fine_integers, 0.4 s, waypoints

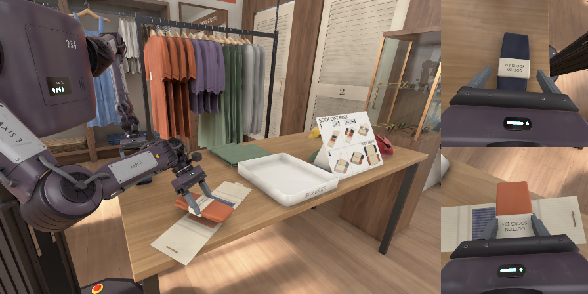R 460 58 53, 54 -30 -79, -48 -88 0, 66. L 120 361 53, 33 -55 -77, -86 -51 0, 100. Base. Camera 522 -526 465, -2 94 -34, 100 3 2
45976,5787,5328,27375,-7008,9455,6623,11966,36133,5258,23225,-13229,8475,10000,0,0,0

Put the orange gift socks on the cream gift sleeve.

46058,5758,4977,27386,-6990,9480,5772,12048,35899,4989,23225,-13229,8469,10000,-28,8,1
